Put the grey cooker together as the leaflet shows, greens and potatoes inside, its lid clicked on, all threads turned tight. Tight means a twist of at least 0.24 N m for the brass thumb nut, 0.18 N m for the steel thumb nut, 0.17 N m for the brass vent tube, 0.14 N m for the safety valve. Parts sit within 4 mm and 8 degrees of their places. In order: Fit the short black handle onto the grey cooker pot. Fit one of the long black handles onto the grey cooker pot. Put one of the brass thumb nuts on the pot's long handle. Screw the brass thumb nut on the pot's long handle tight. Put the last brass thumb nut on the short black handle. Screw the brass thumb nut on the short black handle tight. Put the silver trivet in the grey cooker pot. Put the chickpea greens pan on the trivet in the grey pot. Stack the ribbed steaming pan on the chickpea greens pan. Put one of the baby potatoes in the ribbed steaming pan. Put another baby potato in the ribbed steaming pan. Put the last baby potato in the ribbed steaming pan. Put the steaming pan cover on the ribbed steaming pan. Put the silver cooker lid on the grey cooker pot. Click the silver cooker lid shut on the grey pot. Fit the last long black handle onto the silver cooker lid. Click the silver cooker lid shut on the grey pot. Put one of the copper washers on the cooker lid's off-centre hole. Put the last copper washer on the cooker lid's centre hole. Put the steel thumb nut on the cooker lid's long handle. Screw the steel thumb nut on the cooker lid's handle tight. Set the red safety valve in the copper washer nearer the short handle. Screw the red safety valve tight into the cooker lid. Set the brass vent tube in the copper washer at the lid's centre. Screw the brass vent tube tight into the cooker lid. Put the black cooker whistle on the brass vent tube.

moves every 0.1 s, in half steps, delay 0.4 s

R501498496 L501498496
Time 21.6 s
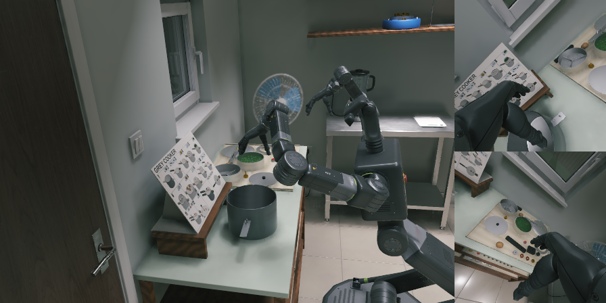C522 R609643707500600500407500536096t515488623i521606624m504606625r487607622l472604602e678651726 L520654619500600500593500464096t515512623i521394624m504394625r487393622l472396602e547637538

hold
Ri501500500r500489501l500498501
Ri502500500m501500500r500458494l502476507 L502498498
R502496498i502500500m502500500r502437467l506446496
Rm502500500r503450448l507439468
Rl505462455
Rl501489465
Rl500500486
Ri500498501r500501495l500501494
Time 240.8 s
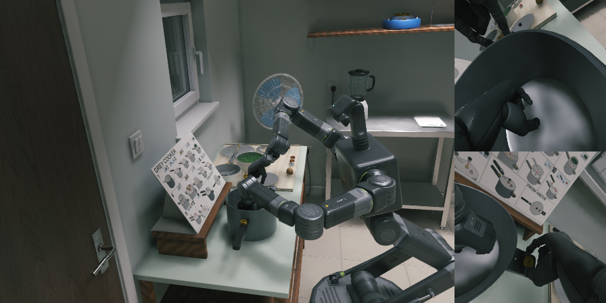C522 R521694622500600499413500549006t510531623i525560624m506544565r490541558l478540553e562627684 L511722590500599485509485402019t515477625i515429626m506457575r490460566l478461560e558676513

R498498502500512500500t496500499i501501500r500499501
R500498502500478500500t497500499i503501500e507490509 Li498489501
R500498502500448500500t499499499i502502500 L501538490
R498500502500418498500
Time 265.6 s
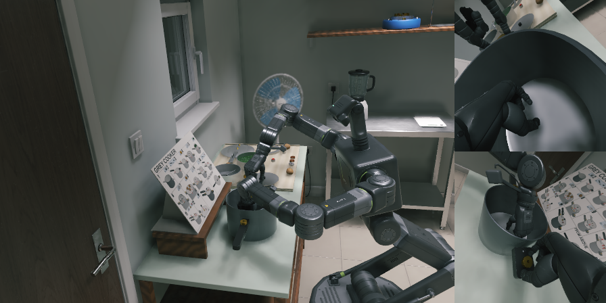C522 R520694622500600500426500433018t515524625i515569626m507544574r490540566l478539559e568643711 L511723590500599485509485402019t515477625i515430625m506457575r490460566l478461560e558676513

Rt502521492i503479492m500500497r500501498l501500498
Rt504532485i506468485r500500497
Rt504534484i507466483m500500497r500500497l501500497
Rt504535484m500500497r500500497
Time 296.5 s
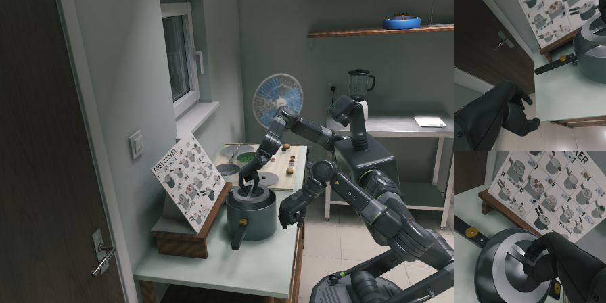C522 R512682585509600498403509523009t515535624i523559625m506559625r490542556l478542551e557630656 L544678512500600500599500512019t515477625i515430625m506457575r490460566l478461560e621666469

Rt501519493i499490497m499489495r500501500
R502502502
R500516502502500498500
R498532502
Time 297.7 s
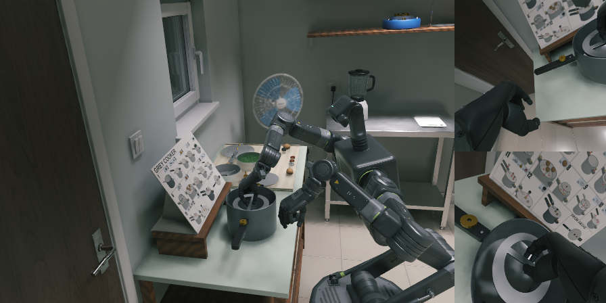C522 R511698585510599499403510523009t515535624i524559625m505559625r490543556l478542551e554636656 L544677513500600500599500512019t515477625i515430625m506457575r490460566l478461560e620666470

R502550502
R502536502e495516491
R504526501e497510490
R502518500
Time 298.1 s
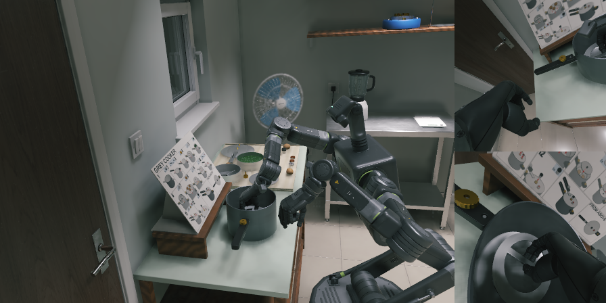C522 R511713585510599499403510523009t515535624i524559625m505559625r490543556l478542551e551643656 L544677513500600500599500512019t515477625i515430625m506457575r490460566l478461560e620666470

R502514502
R502510502
hold
R502500502
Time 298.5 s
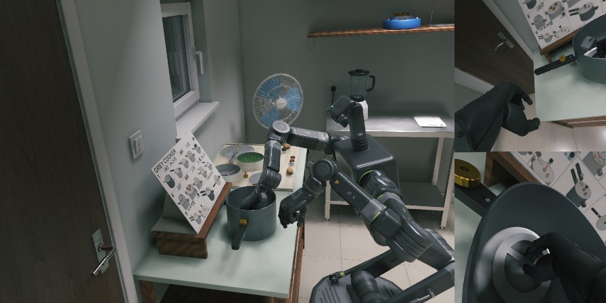C522 R512721585510599499403510523009t515535624i524559625m505559625r490543556l478542551e550647655 L544677513500600500599500512019t515477625i515430625m506457575r490460566l478461560e620666470

hold
hold
hold
hold
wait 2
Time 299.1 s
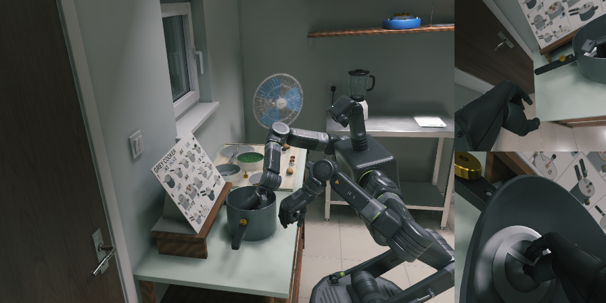C522 R511723585510600499403510523010t515534624i524559625m505559625r490543556l478542551e549648654 L544677513500600500599500512019t515477625i515430625m506457575r490460566l478461560e620666470

hold
Rt501512496i499494498m500494497
Rt500502500i500499500m500499500
Rt500499500i500501500m500501500
Rt500499500i500502500m500502500
Rt500499500i500502500m500502500
Rt500498500i500503500m500503500
Rt500494500i500507500m500506500r500499502l500499502
Ri500508500r500499504l500499503
Ri500508500m501504500l501498506
Rr500499506l501499503
R502492502i500504501
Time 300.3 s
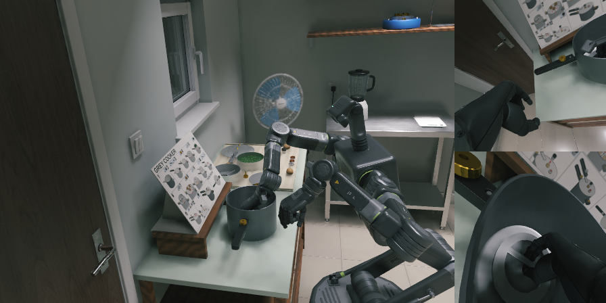C522 R511723585510599499403510523015t515531624i524562625m505562625r490543556l478542551e549648654 L544677513500600500599500512019t515477625i515430625m506457575r490460566l478461560e620666470

R502480502r500499505l500500502
R502460502i500499500r500500502
R502436502i500497500r500500502
R502416502i500497500l500500502e514458504
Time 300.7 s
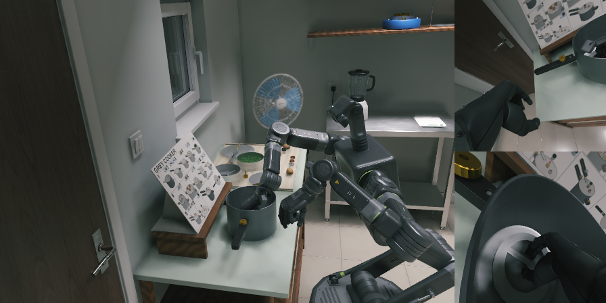C522 R511723585510600499403510523026t515527624i524569625m506567625r490541562l479540556e549648654 L544677513500600500599500512019t515477625i515430625m506457575r490460566l478461560e620666470

R502402500i500498500e518454500
R502400500e520454501
R502410502l501499501e516466500
R500420502e516468498
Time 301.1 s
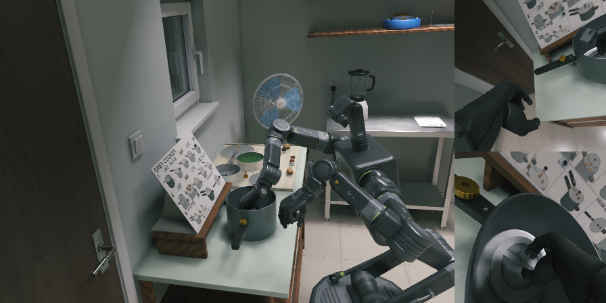C522 R511713585510600499403510523027t515526624i524569625m506567625r490541566l478540558e550645656 L544677513500600500599500512019t515477625i515430625m506457575r490460566l478461560e620666470

R502440502
R502462502
R502482502
R502494502
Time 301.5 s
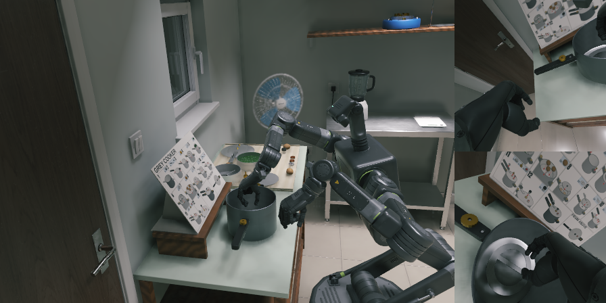C522 R511694585510600499403510523026t515526624i524568625m506567625r490541566l479539559e554636656 L544677513500600500599500512019t515477625i515430625m506457575r490460566l478461560e620666470

hold
hold
Rt500499500i500502500
Rt500488502i500515500m500508501r500500503
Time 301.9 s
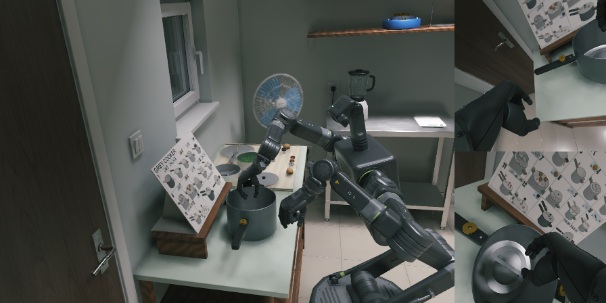C522 R511688585510599499403510523026t515526624i524568625m506567625r490541566l479539560e556632656 L544677513500600500599500512019t515477625i515430625m506457575r490460566l478461560e620666470

Rt499467500i500535497m500525500r499505523l501498509
Rt499451491i498549488m499549491r496534545l497514536
Rt499453482i497543484m498552483r494575539l493553543
Rt498469483r498583513l490582516
Rt501485488i499513491m498516490r501555493l492567491
Rm499505496r503517493l498532482
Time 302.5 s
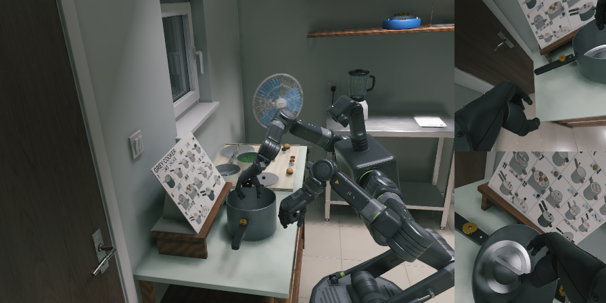C522 R511688585510599499403510523069t514504626i524593625m506584626r490542581l480537566e556632656 L544677513500600500599500512019t515477625i515430625m506457575r490460566l478461560e620666470

Rr501507496l501509491
R501492504
R501476508m500501500l500504495
R503464525500502500500t500504504i500495504m500496504r500495504l501494506
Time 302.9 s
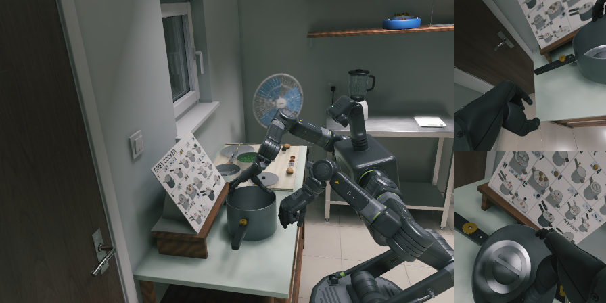C522 R511688585510599499403510523096t514464608i521628608m504629609r486626607l469617592e556632656 L544677513500600500599500512019t515477625i515430625m506457575r490460566l478461560e620666470

R506468559t500510508i500489509m500490508r500488509l502489511
R506476592500502500500t500512510i500487510m500488510r500487510l501488510e513482583
R505482612500502500500t500510507i500488509m500488509r500488509l500495504
R506486616500502500500t500507504i500489507m500489508r500490506l500497502
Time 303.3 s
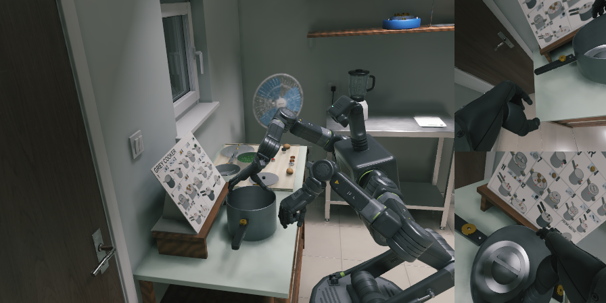C522 R511685586510599499403510523096t515464607i521630607m504630608r487631605l471621588e556632657 L544677513500600500599500512019t515477625i515430625m506457575r490460566l478461560e620666470

R507486614500504500500t500504502i500494503m500494503r500495503
R505486614t500504502i500496502m500496502r500497502e531500595
R507486614502502500500t500504502i499500500
R506488616502504502500t500499499i500496502m500497501
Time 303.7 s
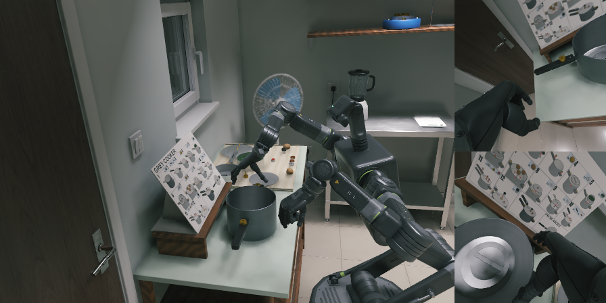C522 R512681605510600498404510524096t515477617i521615619m504616620r487616617l472610599e559629672 L544677513500600500599500512019t515477625i515430625m506457575r490460566l478461560e620666470

R506494616t500494496i500500501m500499500
R506498618500502500500t500502501e547522587
R506502618500502500500t500508503i500498500m500499500e551524582
R507504614500504500500t500517506i500493502m500497501e552528576
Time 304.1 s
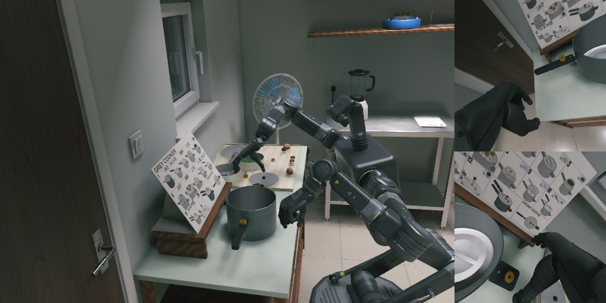C522 R513678628509600498404509526096t515482620i521611621m504611623r487611619l472608599e565629693 L544677513500600500599500512019t515477625i515430625m506457575r490460566l478461560e621666469

R505512612t500498499i500500499m500501500e551538571
R505514614500502500500t500496499m500502500e553542568
R507522614500504500500e554544562
R507526612e555546556
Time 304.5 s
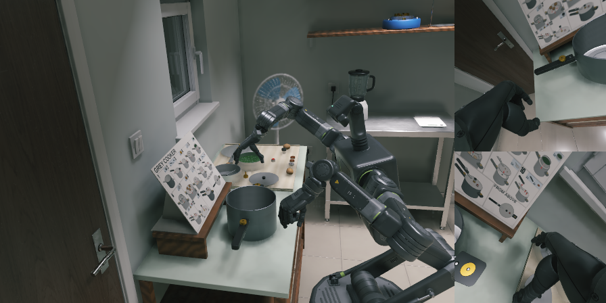C522 R514679652508600498405509528096t515485621i521608623m504609623r487611620l472608599e574634712 L544677513500600500599500512019t515477625i515430625m506457575r490460566l478461560e621666469

R507532610i500501500e556546550
R505536610502502502500
R506536608502504502500
R506540606500504500500
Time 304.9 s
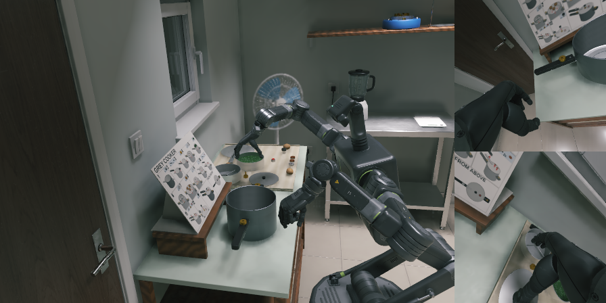C522 R514682675508600497405509531096t515484621i521609622m504610623r487611620l472608599e585642726 L544677513500600500599500512019t515477625i515430625m506457575r490460566l478461560e621666469

R506540606500504500500
R506542606
R506542606502502502500
R506540604500504502500
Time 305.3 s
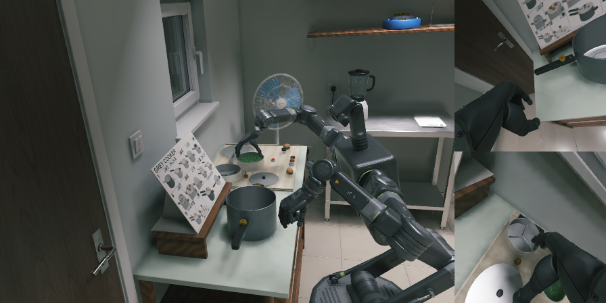C522 R515690698508600498406508532096t515484621i521610622m504610623r487611620l472608599e597652736 L544677513500600500599500512019t515477625i515430625m506457575r490460566l478461560e621666469

R507538598
R505532585
R504524563502502500500
R503514539
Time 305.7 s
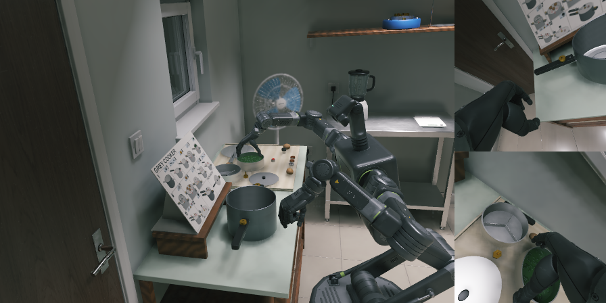C522 R516699720507600498406508534096t515484621i521610622m504610623r487611620l472608599e607662741 L544677513500600500599500512019t515477625i515430625m506457575r490460566l478461560e621666469

R502506516
hold
hold
hold
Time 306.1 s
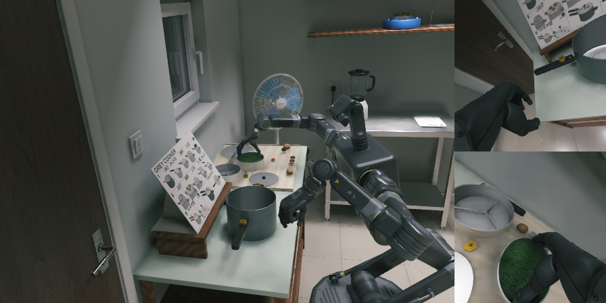C522 R516706736507600497407508536096t515484621i521610622m504610623r487611620l472608599e612667743 L544677513500600500599500512019t515477625i515430625m506457575r490460566l478461560e621666469

hold
hold
hold
R502496500
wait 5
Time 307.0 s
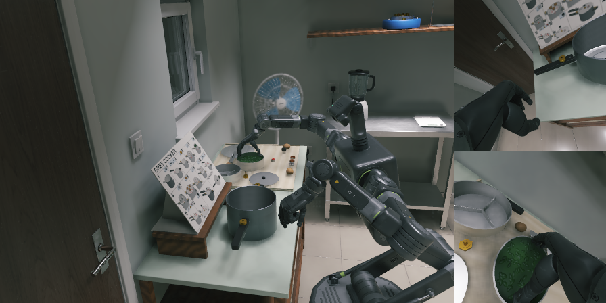C522 R516706737507600498407507536096t515484621i521610622m504610623r487611620l472608599e613667743 L544677513500600500599500512019t515477625i515430625m506457575r490460566l478461560e621666469

R501498496
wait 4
R502502500
R502506500
R502510500
R502510500
